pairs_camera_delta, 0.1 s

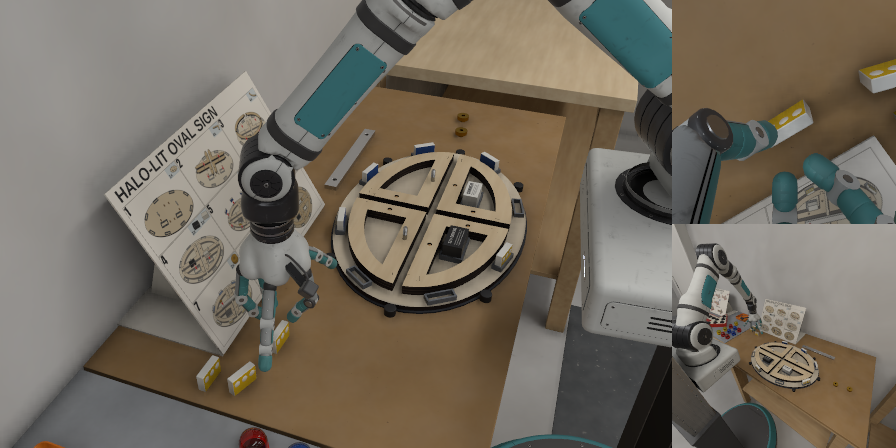R -85 128 1018, 1 79 61, -92 -23 31, 27, tips 0 -21 146, 112 -36 129, 13 18 146, -12 18 146, -112 -36 129. Base. Camera 786, -1 -80 -60

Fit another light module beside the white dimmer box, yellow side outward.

position x=-2 y=+14 z=+9 rotation rx=-0.2 ry=+0.8 rz=+1.1 grip=+1 thumb thumb_x=+0 thumb_y=+0 thumb_z=+0 index index_x=+0 index_y=+0 index_z=+0 middle middle_x=+0 middle_y=+0 middle_z=+0 ring ring_x=+0 ring_y=+1 ring_z=+0 little little_x=+0 little_y=+0 little_z=+0 | base forward=+0 left=+0 turn_left=+0.0
